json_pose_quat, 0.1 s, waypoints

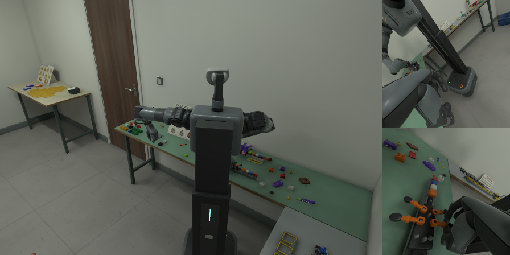R 277 -102 815, 0 -1 -100, -77 -64 1, 0, tips 17 36 107, 24 53 109, 6 45 64, -14 43 56. L 397 521 924, -2 -2 -100, 59 81 -2, 13, tips 17 -26 108, 26 -67 109, 6 -44 74, -13 -40 67. Base. Camera -1146 -58 1889, 87 15 -46, 17 -99 0
{"right": {"position": [0.277, -0.102, 0.815], "rotation": [0.003, 0.905, -0.426, 0.000], "gripper": 0.000, "thumb": [0.017, 0.036, 0.107], "index": [0.024, 0.053, 0.109], "middle": [0.006, 0.045, 0.064], "ring": [-0.014, 0.043, 0.056]}, "left": {"position": [0.397, 0.521, 0.924], "rotation": [0.005, -0.309, -0.951, 0.011], "gripper": 0.013, "thumb": [0.017, -0.026, 0.108], "index": [0.026, -0.067, 0.109], "middle": [0.006, -0.044, 0.074], "ring": [-0.013, -0.040, 0.067]}, "base": [0.000, 0.000, 0.000]}

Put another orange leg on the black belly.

{"right": {"position": [0.279, -0.102, 0.811], "rotation": [0.003, 0.907, -0.422, 0.000], "thumb": [0.020, 0.042, 0.104], "index": [0.024, 0.047, 0.106], "middle": [0.006, 0.044, 0.065], "ring": [-0.013, 0.042, 0.057]}, "left": {"rotation": [0.007, -0.313, -0.950, 0.009], "gripper": 0.014, "thumb": [0.017, -0.025, 0.108], "index": [0.025, -0.067, 0.108], "ring": [-0.013, -0.040, 0.066]}}
